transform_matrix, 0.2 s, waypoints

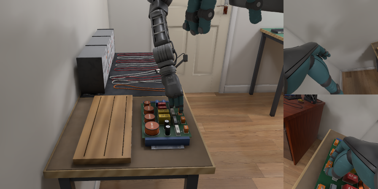R 231 -147 52, -22 8 -97, 41 91 -2, 8, tips 15 30 124, 15 61 125, 6 46 63, -10 43 56. L 449 243 459, 0 0 -100, -100 0 0, 96, tips 15 12 123, 21 -106 124, 4 -106 125, -13 -107 122. Base. Camera 702 497 514, -38 -81 -45, -90 43 -1
right matrix: -0.883 0.414 -0.220 0.231 0.406 0.910 0.083 -0.147 0.235 -0.016 -0.972 0.052; gripper: 0.008; thumb: 0.015 0.030 0.124; index: 0.015 0.061 0.125; middle: 0.006 0.046 0.063; ring: -0.010 0.043 0.056
left matrix: 0.000 -1.000 0.000 0.449 -1.000 0.000 0.000 0.243 0.000 0.000 -1.000 0.459; gripper: 0.096; thumb: 0.015 0.012 0.123; index: 0.021 -0.106 0.124; middle: 0.004 -0.106 0.125; ring: -0.013 -0.107 0.122
base: 0.000 0.000 0.000

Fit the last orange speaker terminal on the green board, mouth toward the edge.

right matrix: -0.884 0.414 -0.219 0.231 0.406 0.910 0.083 -0.147 0.233 -0.016 -0.972 0.049; gripper: 0.000; thumb: 0.016 0.044 0.120; index: 0.017 0.049 0.121; middle: 0.006 0.045 0.063
left matrix: 0.000 -1.000 0.000 0.449 -1.000 0.000 0.000 0.242 0.000 0.000 -1.000 0.459
